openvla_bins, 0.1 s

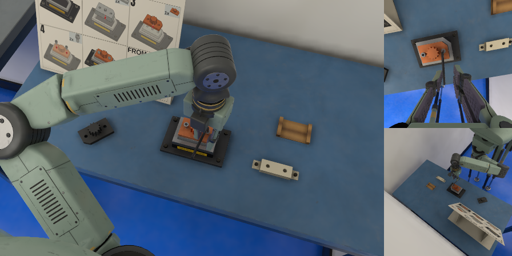R 30 17 742, -1 49 87, 89 41 -22, 24. Base. Camera 796, 1 -49 -87

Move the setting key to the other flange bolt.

126 130 133 128 126 125 51 128 128 128
